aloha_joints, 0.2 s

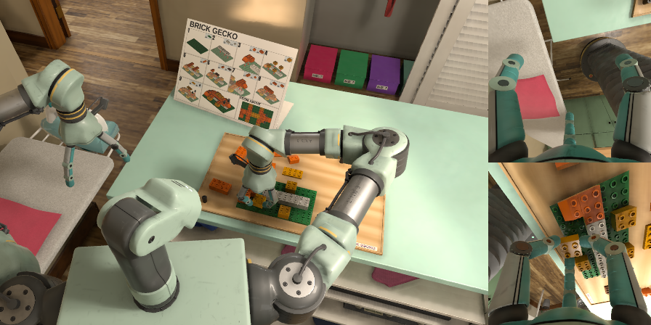R joints 97 45 -106 121 -121 94 -61, 423 -205 61, 1 -1 -100, 31 -95 2, 33, tips 0 -25 146, 21 13 146, -20 12 146. L joints 109 45 -89 109 -115 122 -67, 451 219 235, 0 0 -100, 0 -100 0, 142, tips 0 82 147, 71 -41 147, -71 -41 147. Torso joints 369. Base. Camera -209 -106 970, 65 -6 -76, -7 -100 2
[1.895, 0.788, -1.558, 1.900, -2.015, 2.137, -1.172, 1.00, 0.000, 0.082, 0.147, 0.071, -0.041, 0.147, -0.071, -0.041, 0.147, 1.696, 0.792, -1.856, 2.111, -2.106, 1.635, -1.058, 0.23, 0.000, -0.025, 0.146, 0.021, 0.013, 0.146, -0.020, 0.012, 0.146, 0.369, 0.000, 0.000, 0.000]

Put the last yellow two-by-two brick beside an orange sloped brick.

[1.895, 0.787, -1.558, 1.900, -2.015, 2.137, -1.173, 1.00, 0.000, 0.082, 0.147, 0.071, -0.041, 0.147, -0.071, -0.041, 0.147, 1.645, 0.772, -1.784, 2.116, -2.193, 1.747, -0.469, 0.12, 0.000, -0.013, 0.142, 0.008, 0.003, 0.140, -0.007, 0.004, 0.140, 0.369, 0.000, 0.000, 0.000]
